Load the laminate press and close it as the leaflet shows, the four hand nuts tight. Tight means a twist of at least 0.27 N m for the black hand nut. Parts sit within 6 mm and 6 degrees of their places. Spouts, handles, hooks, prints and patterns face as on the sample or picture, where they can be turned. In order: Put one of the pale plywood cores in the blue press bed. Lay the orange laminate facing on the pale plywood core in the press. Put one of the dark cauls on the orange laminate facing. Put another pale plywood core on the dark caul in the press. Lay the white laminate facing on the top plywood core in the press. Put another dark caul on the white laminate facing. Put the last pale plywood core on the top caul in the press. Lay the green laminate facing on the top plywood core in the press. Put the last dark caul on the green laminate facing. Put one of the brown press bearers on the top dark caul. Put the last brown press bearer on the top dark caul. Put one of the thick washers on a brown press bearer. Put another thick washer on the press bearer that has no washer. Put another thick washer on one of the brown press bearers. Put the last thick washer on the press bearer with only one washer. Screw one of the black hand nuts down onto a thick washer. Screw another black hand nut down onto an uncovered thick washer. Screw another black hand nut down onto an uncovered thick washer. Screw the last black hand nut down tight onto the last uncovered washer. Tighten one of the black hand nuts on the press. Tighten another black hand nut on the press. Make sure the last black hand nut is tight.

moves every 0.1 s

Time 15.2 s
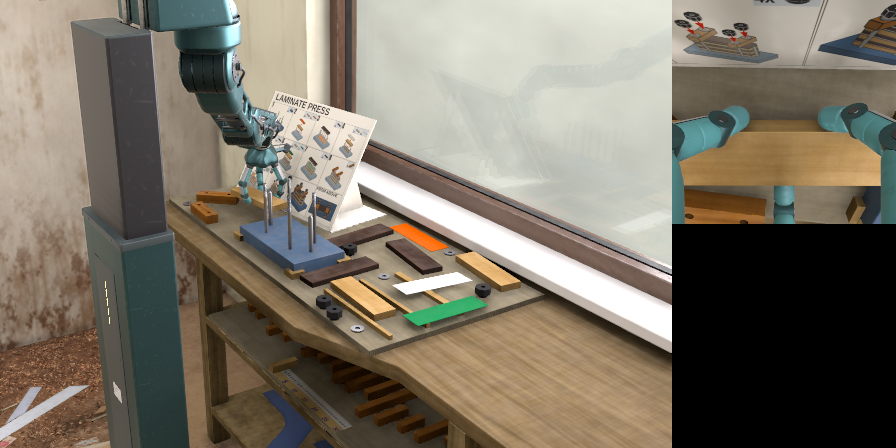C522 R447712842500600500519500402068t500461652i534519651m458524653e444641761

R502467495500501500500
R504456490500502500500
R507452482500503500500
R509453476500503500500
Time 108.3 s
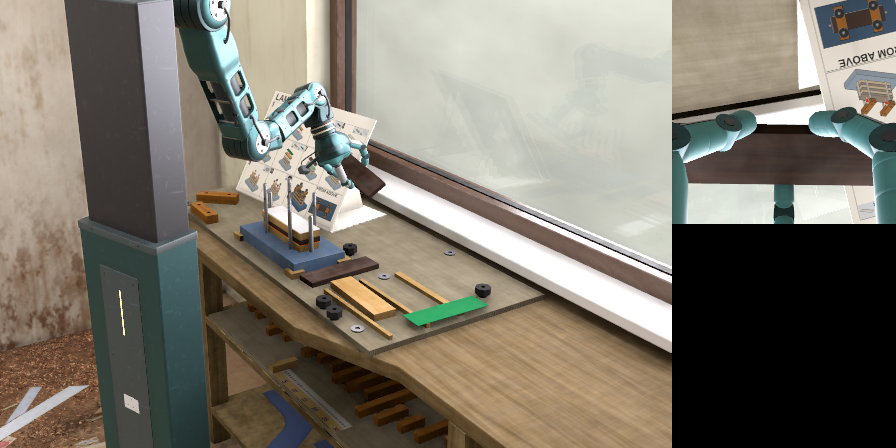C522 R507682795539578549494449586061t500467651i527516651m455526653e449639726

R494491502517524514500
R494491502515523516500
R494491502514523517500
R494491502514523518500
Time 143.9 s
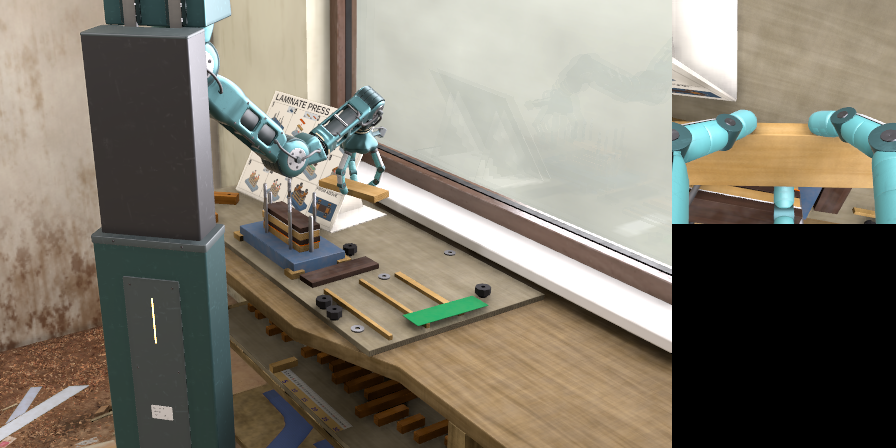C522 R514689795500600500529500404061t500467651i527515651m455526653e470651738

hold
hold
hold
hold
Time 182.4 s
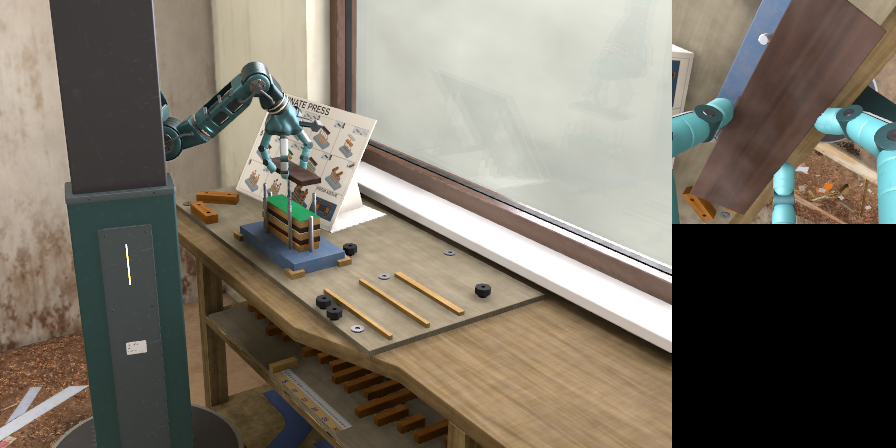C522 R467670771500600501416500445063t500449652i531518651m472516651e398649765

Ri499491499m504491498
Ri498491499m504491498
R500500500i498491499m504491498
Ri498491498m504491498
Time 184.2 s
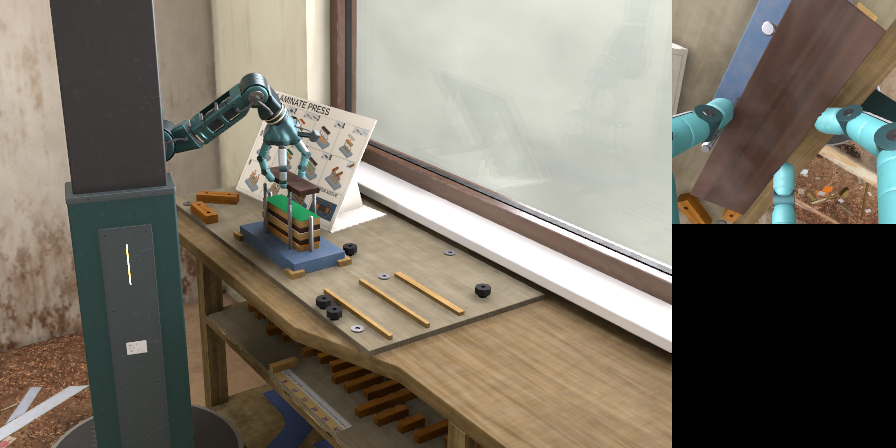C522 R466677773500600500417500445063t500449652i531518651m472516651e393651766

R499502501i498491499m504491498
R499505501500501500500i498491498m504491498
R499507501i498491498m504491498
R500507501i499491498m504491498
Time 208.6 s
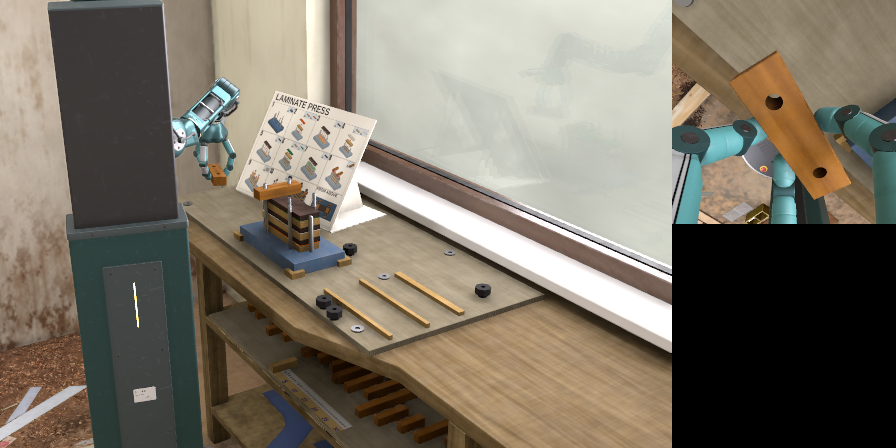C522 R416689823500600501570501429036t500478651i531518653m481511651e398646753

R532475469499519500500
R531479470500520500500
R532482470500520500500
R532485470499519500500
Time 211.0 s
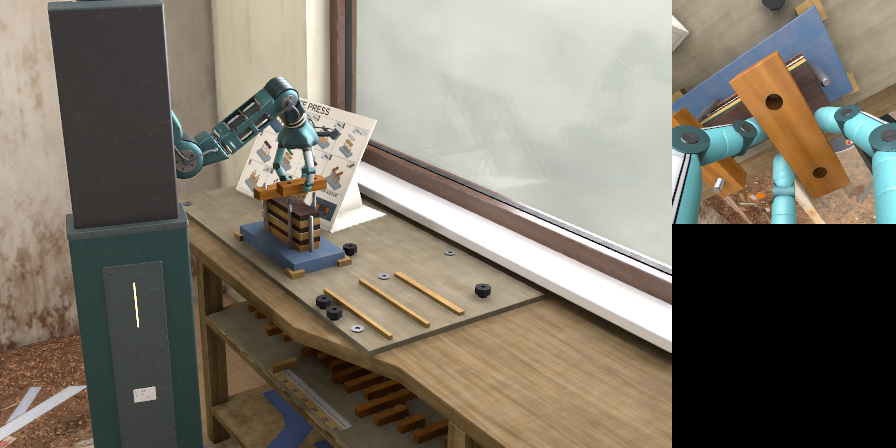C522 R477677765500600500450500413036t500479651i531518653m481511651e412648729

R500502501499498499500
R499505501498497498500
R499506501498498498500
R499505500499499499500
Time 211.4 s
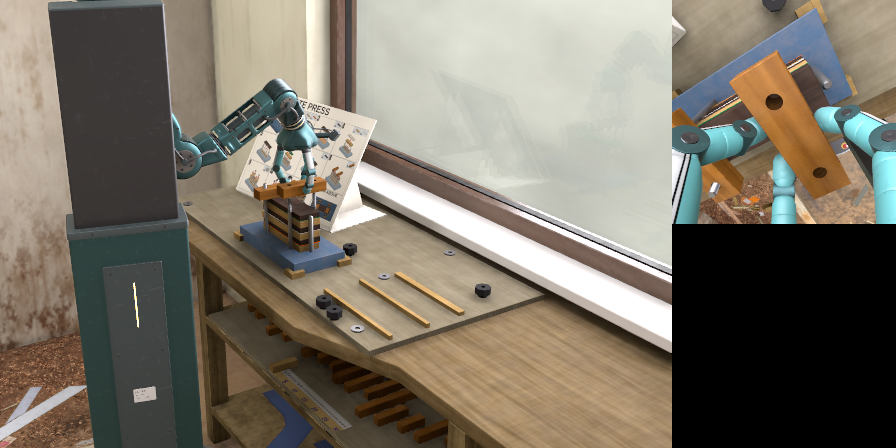C522 R476678765502600498453499412036t500479651i531518653m481511651e411649729

R499505500
R500506500
R500506500
R500505500
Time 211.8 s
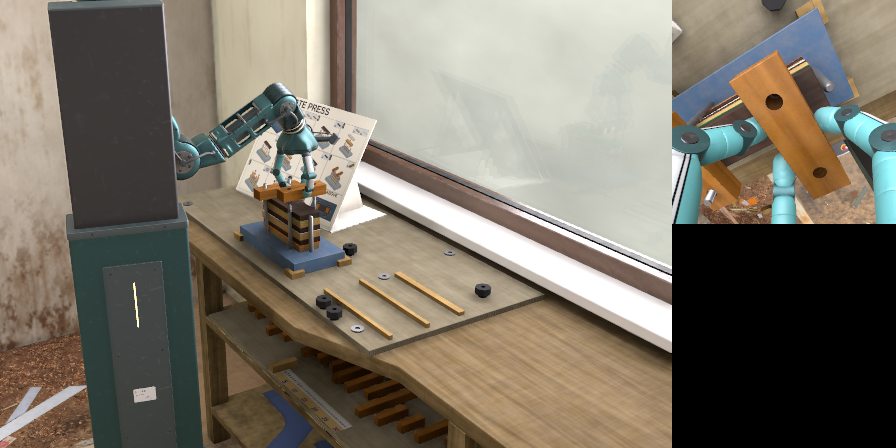C522 R476681765502600498453499412036t500479651i531518653m481511651e410649729

R500505500
R500506500
R500506500
R500505500
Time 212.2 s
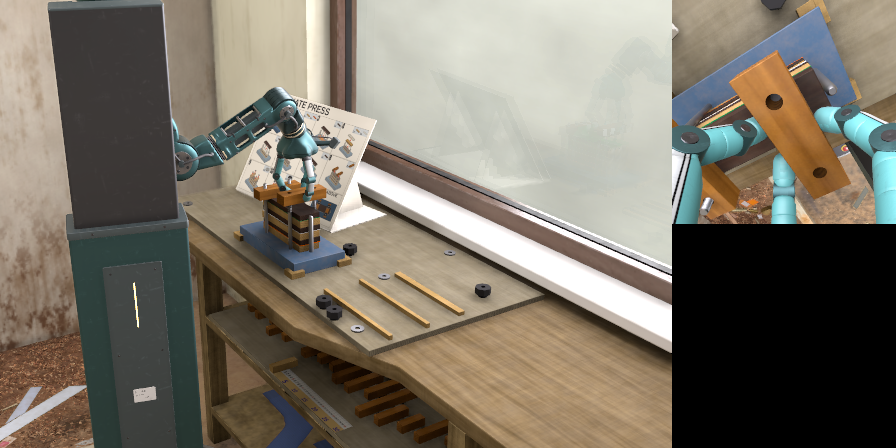C522 R476683765502600498453499412036t500479651i531518653m481511651e409650728

R500505500
R499506500
R499506500
R500506500
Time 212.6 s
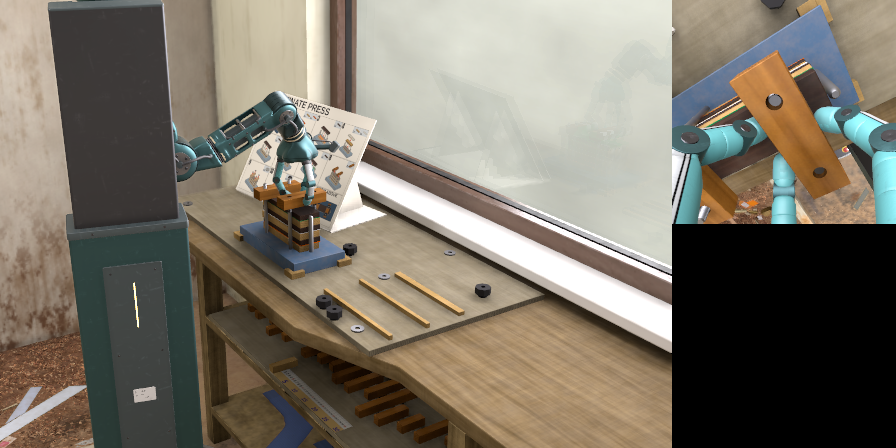C522 R476686765502600498453499412036t500479651i531518653m481511651e409650728

R500505500
R500505500
R500506500
R500505500
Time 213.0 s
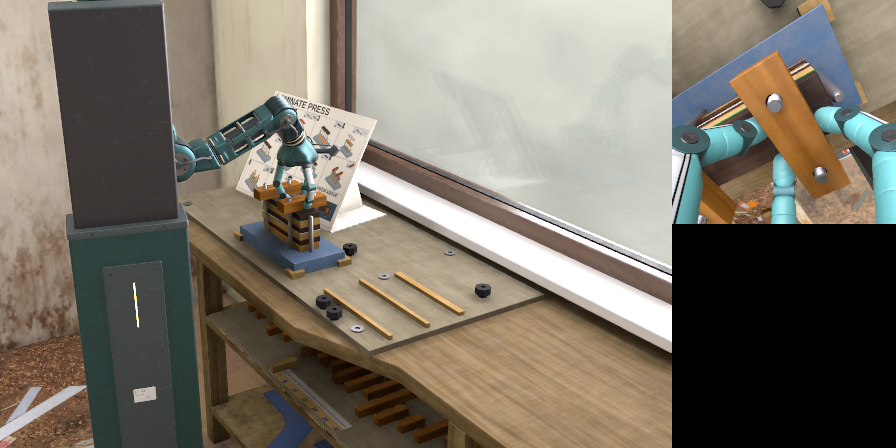C522 R476688765502600498453499412036t500479651i531518653m481511651e408650728

R500503500
hold
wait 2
Rt500506497i482490494m506497497
Rt500497499i490494496m498501499
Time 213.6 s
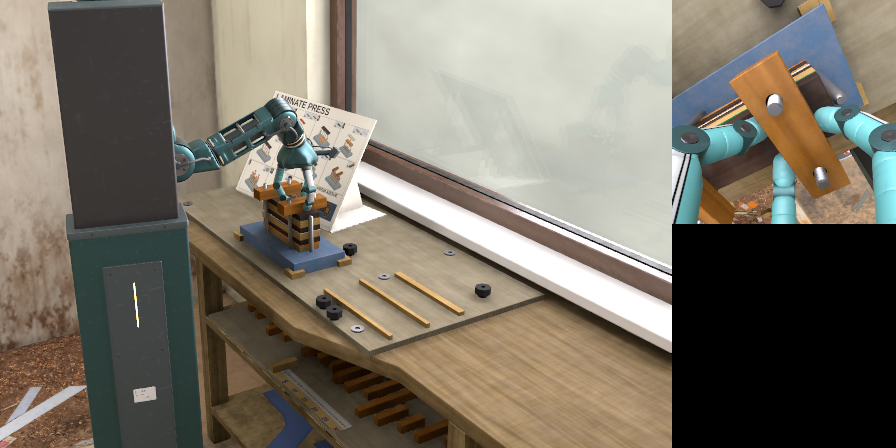C522 R476689765502600498453499412036t500479651i531518654m481511651e408650728

Rt500487501i499499499m489506502
Rt500484501i502501499m486508502
Rt500485501m486508502
Rt500493501i502501499m492505501
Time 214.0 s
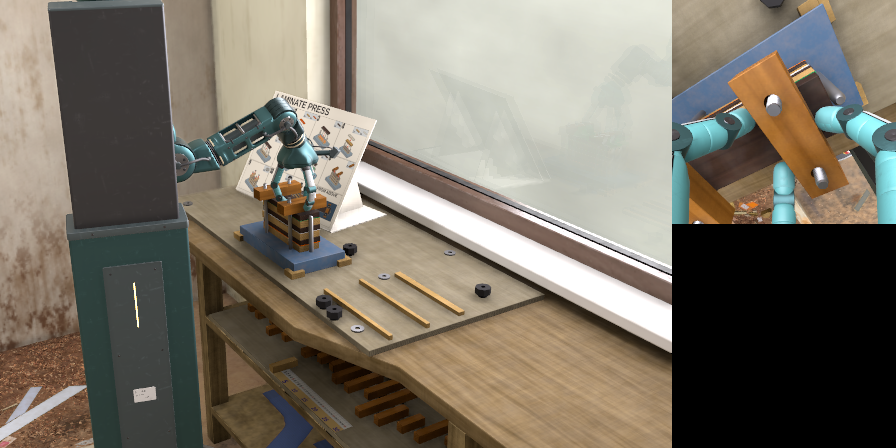C522 R476689765502600498453499412056t500464652i532519653m469518652e408650728

Rt500498500m497502500
Rt500501500m501500500
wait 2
R500499500
hold
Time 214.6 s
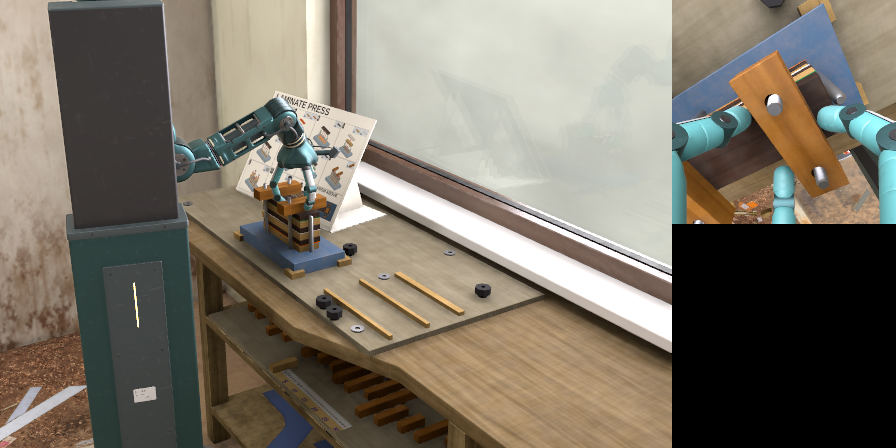C522 R476689765502600498453499412060t500462652i533519652m467519652e408650728

hold
hold
R500497500
R500493500
R500484500
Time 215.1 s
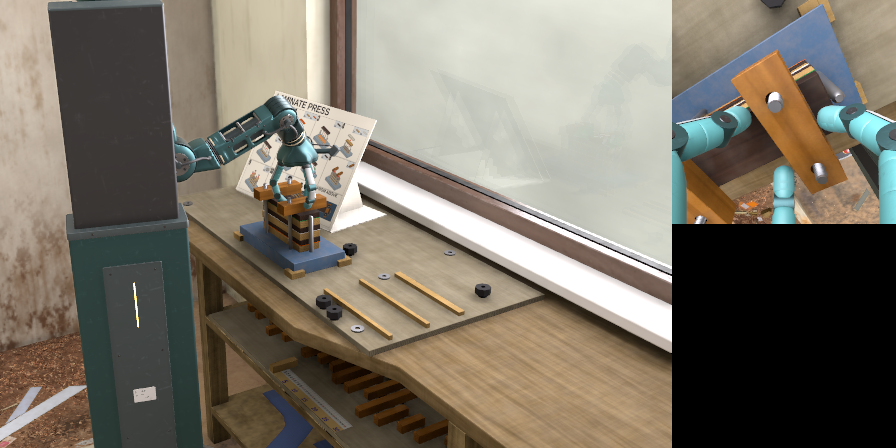C522 R476687765502600498453499412059t500462652i533519652m467519652e408650728

R500473500
R493468507500498500500t500505500i496498500m505497500
R481473521500495500500t500511500i491495500m510494500
R471481532500492501500t500511500i490494500m510494500
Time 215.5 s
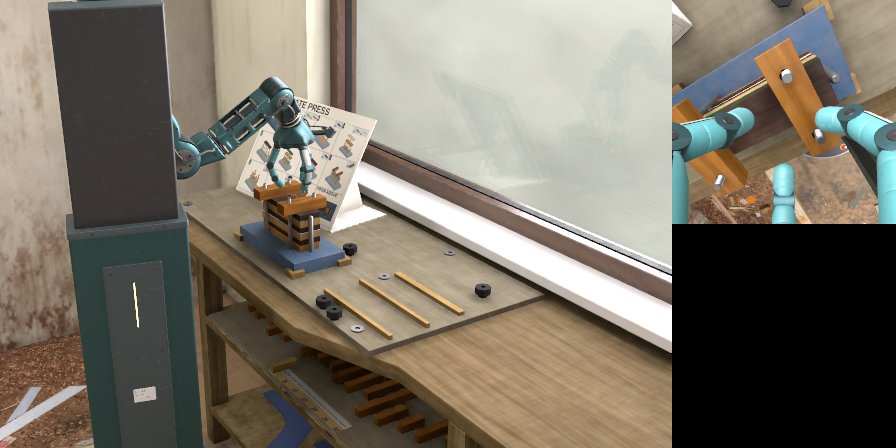C522 R473676769503600498456500410051t500467652i530518652m471517653e410649730

R466487538500490501500t500511500i490494500m509495500
R465491539500490501500t500505500i496498500m505497500
R465493538500490501500t500503500i496498500m503498500
R466494538500490501500t500502499i497499499m503498499
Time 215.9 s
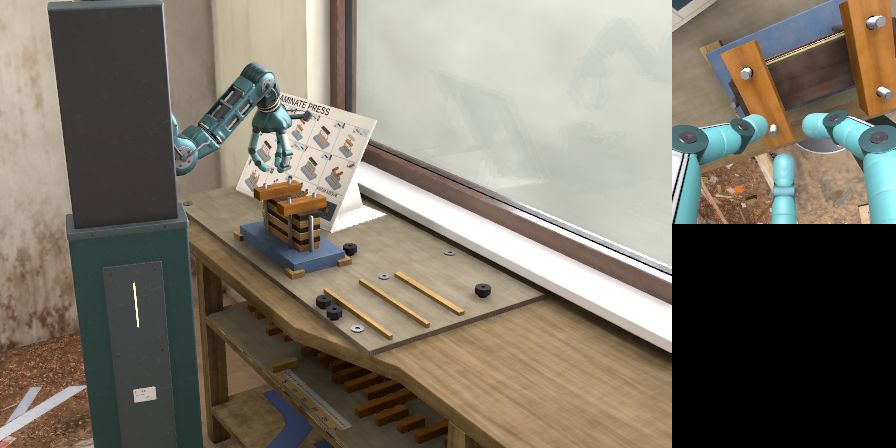C522 R458672785502600498469499405032t500476652i522513652m479512653e407649737

R466494539500490501500t500506498i493496497m507496497
R466495539500491501500t500501500i499500500m501499500
R465495538501491501500t500503499i496498499m504497498
R465496538501490501500t500497502i502501502m497502502
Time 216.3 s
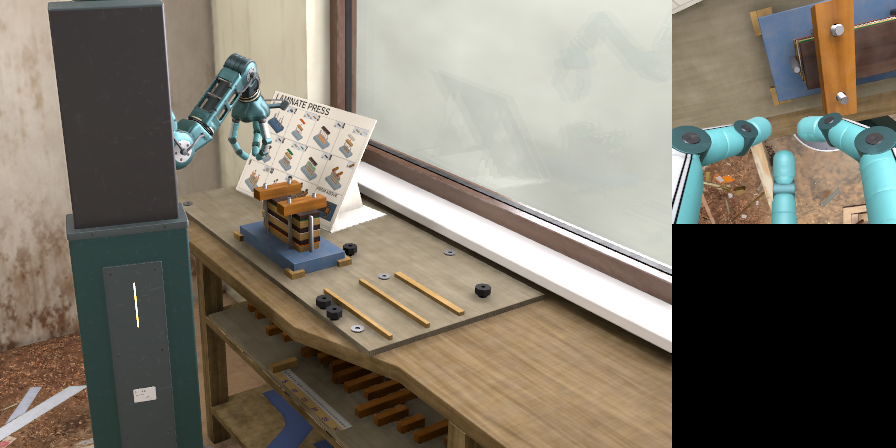C522 R444669801501600498483499401024t500479651i518511651m483510651e403648744

R466496539501490501500t500498501
R466496539501490501500
R466496538501490500500
R465496538500490500500
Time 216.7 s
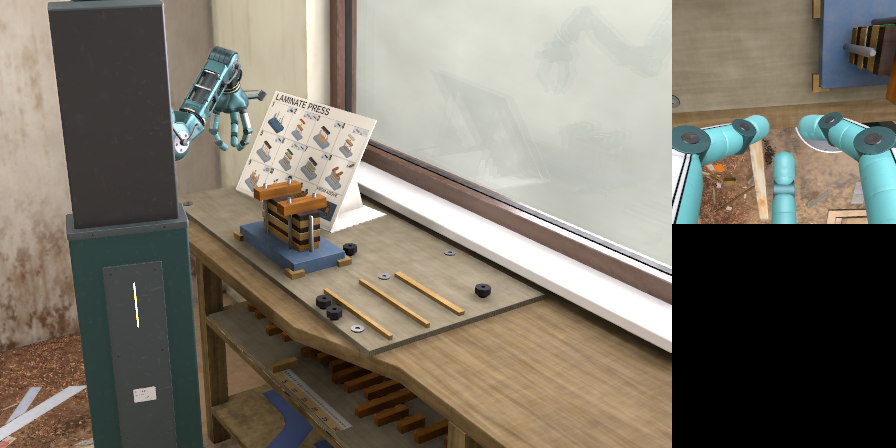C522 R429668818501600499498499400028t500477652i519511652m481511653e400645753

R465496539500490501500
R466497539501491501500
R466497538501491501500
R466497538501490501500
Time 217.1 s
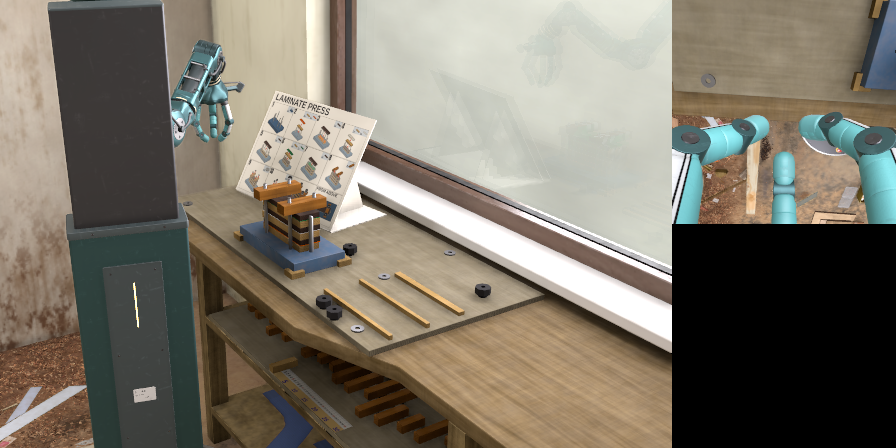C522 R414666834501600499512499401028t500477652i519511652m481511653e396640763

R466497538501490500500
R465497538501490500500
R465497538501490501500
R469497535501491501500
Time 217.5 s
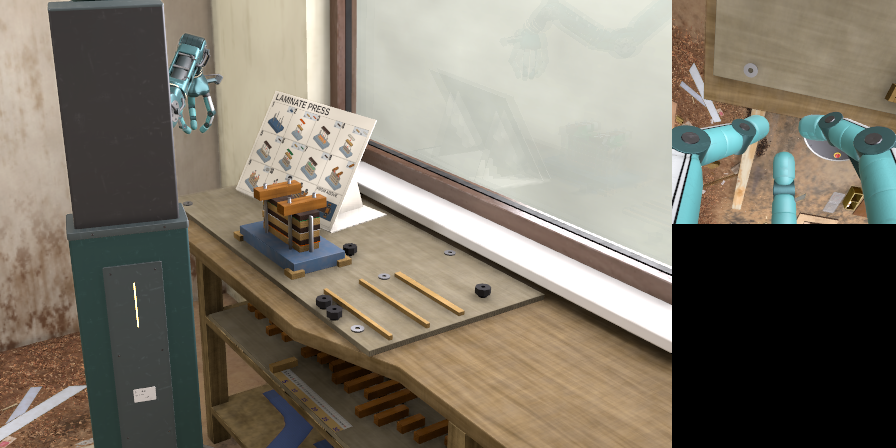C522 R400665851500600499527499404028t500477652i519511652m481511653e391633774

R474498529501493500500
R481499521501495500500
R488499514501496500500
R493499508
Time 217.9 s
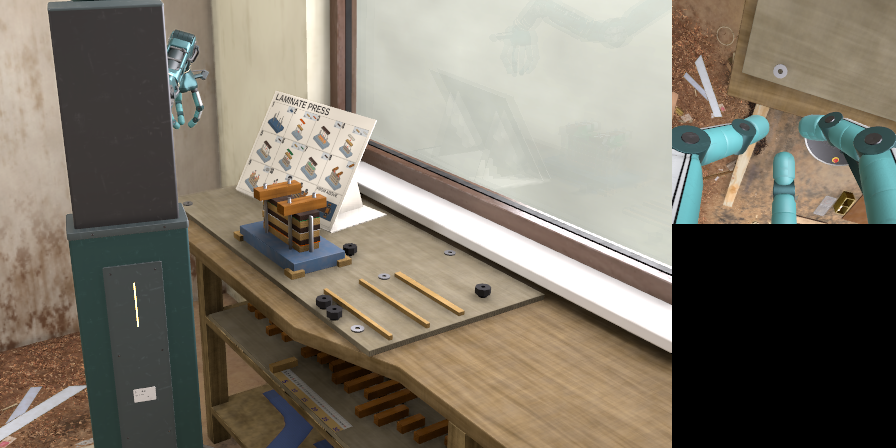C522 R391665861500600500535500406028t500477652i519511652m481511653e388626782

hold
hold
hold
R501501500
R500505500e501505500
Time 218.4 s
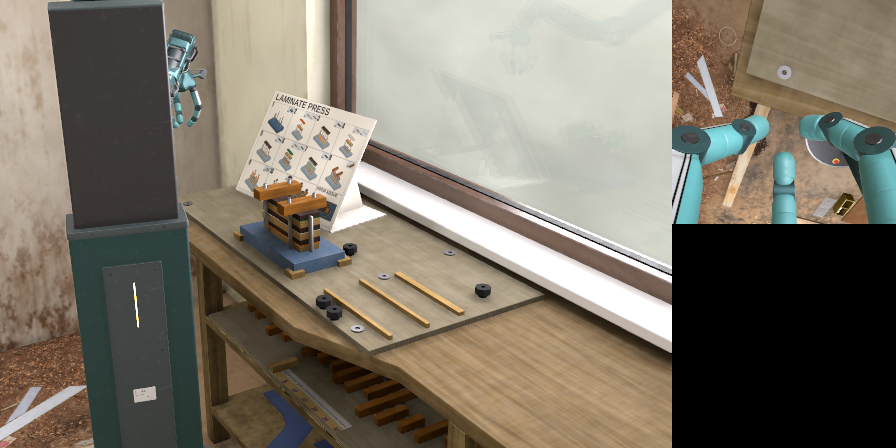C522 R390665861500600500535500406028t500477652i519511652m481511653e388625782

R500510500e501511500
R500516499e500517500
R500520500e500519500
R500526500e500521499
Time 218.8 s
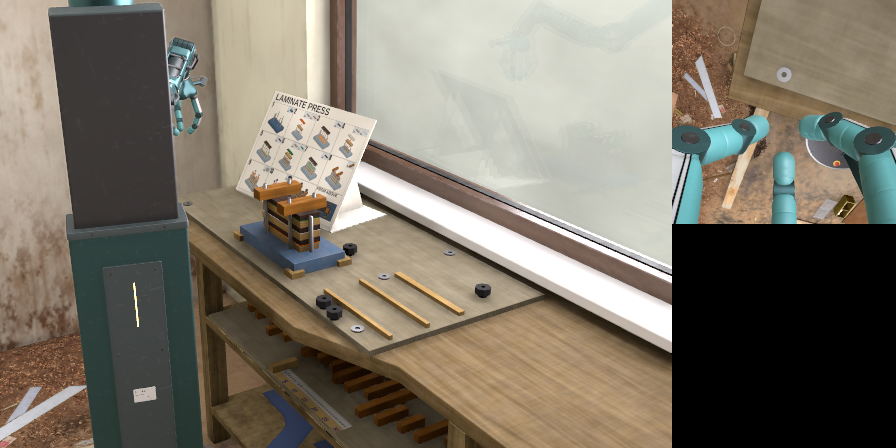C522 R390671861500600500535500406028t500477652i519511652m481511653e388632782

R500524500e500521500
R500522500e500521500
R500519500e500520501
R500520500e500520500
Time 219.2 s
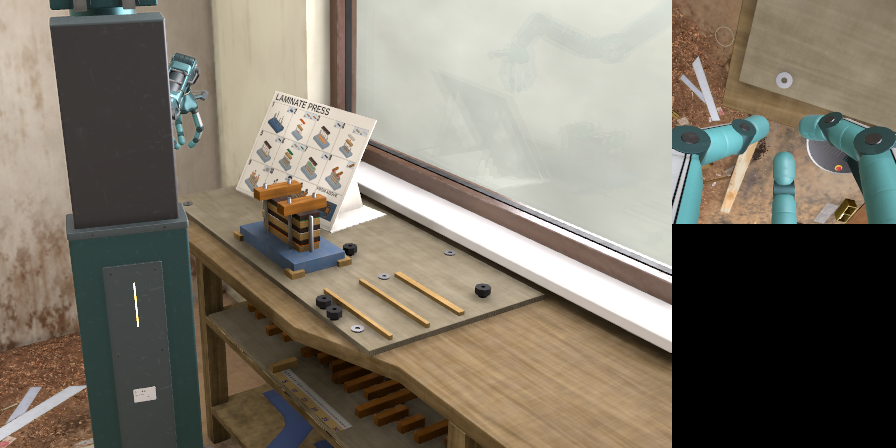C522 R390681861500600500535500406028t500477652i519511652m481511653e388641782

R500519500e500520500
R500520500e500520500
R500519500e500520500
R500521500e500520500
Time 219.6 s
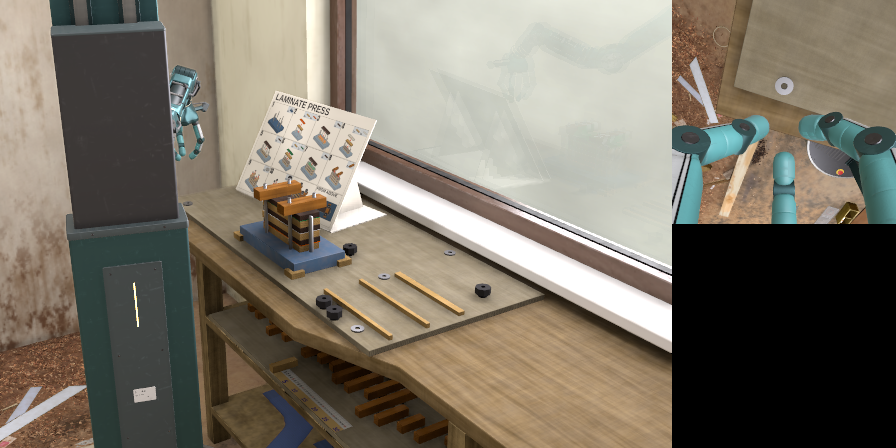C522 R390690861500600500535500406028t500477652i519511652m481511653e388649782

R500520500e500520500
R500519499e500520500
R500519500e500520500
R500520500e500520500
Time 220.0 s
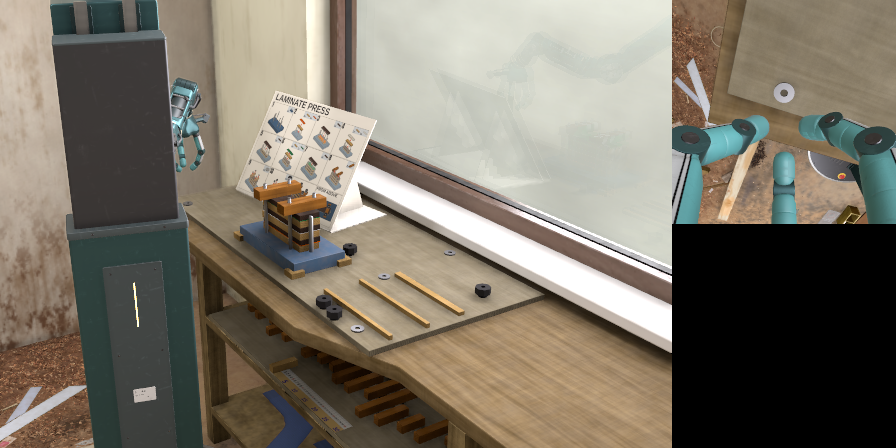C522 R390698861500600500535500406028t500477652i519511652m481511653e388658781

R500520500e500520501
R500520500e500520500
R500520500e500520500
R500519500e500520500
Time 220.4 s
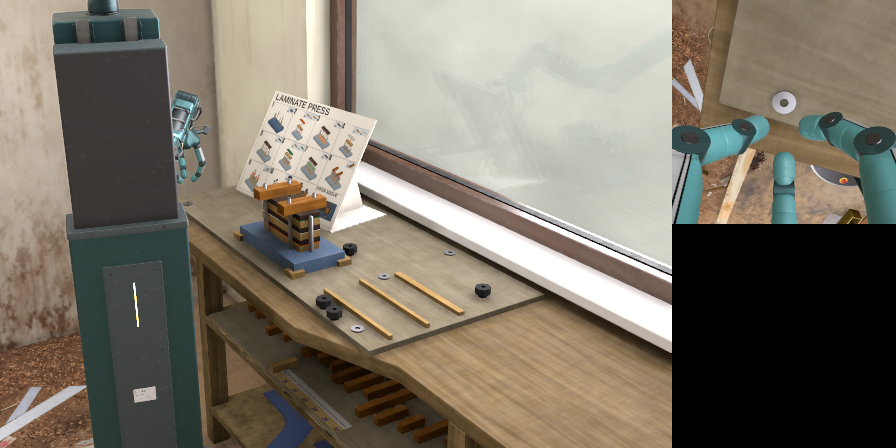C522 R390707861500600500535500406028t500477652i519511652m481511653e388666782

R500519500e500520500
R500517500e500519501
R500513500e500518502
R500507500e500511501
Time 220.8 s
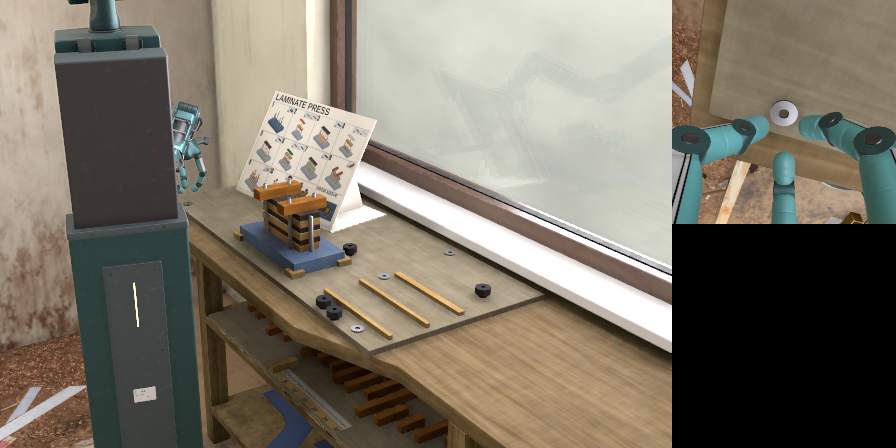C522 R390714861500600500535500406028t500477652i519511652m481511653e388674782

hold
hold
hold
hold
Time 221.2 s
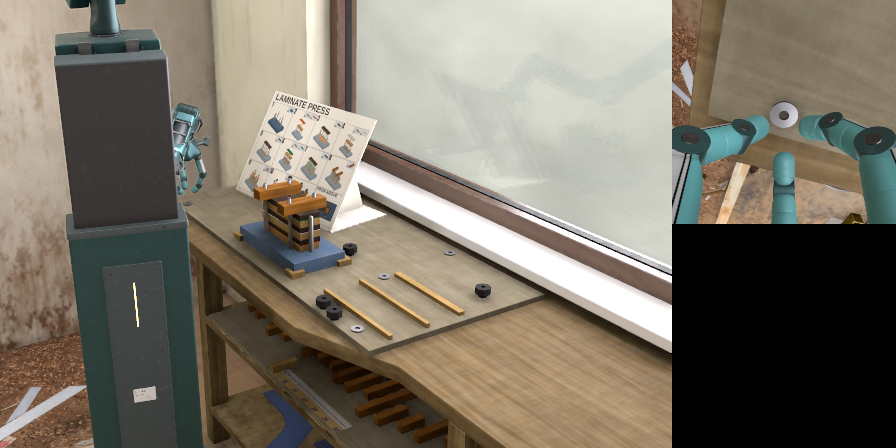C522 R390714861500600500535500406028t500477652i519511652m481511653e388675782

R500513500
R500525500
R500525500499500501500
R500517500
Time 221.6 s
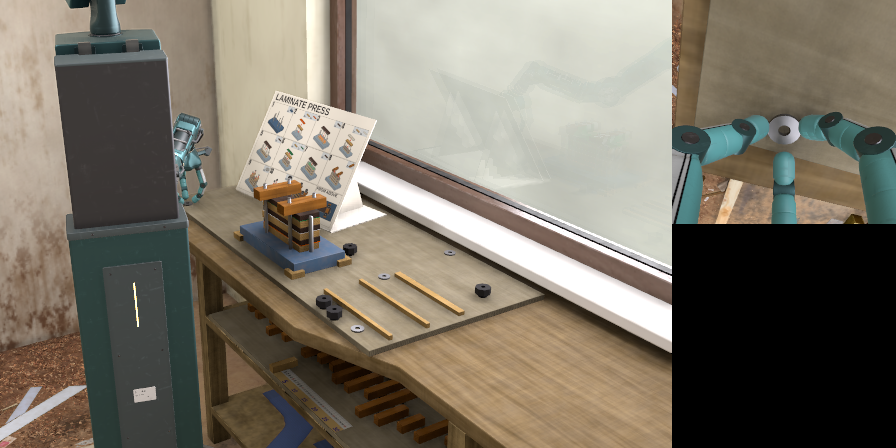C522 R390723861499600499535500406028t500477652i519511652m481511653e388676781

R500508500
R500503499
hold
hold
R500503500m499501500
